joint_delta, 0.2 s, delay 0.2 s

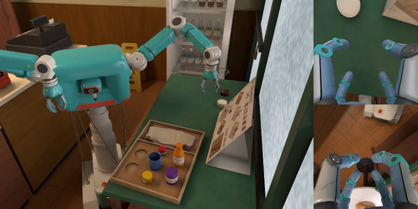R joints 129 66 -95 125 125 -78 21, 329 -164 221, 0 -1 -100, 54 84 -1, 32, tips 0 -22 123, 23 0 123, 0 23 123, -23 0 123. L joints 46 129 -65 101 -60 71 9, 263 641 138, -1 1 -100, 92 39 0, 76, tips 0 45 123, 45 0 123, 0 -45 123, -45 0 123. Torso joints 349. Base. Camera 1354 46 841, -81 21 -55, 27 96 -3

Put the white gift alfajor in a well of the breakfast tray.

R500500500501500500501501i500500501m500500500r499500500 L480446447395508467414501t500500500i500500500m500500500r499500500 B500500500
